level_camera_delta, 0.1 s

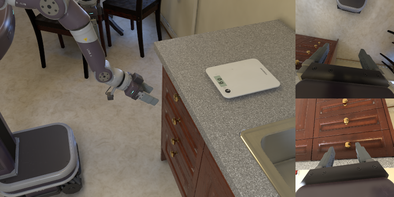R -2 749 786, 74 66 14, -26 9 96, 66. L -244 631 1061, 0 100 0, -28 0 96, 94. Camera 830, -1 70 72, 100 2 0

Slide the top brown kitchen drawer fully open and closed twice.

R526509509511498487500 L500500500
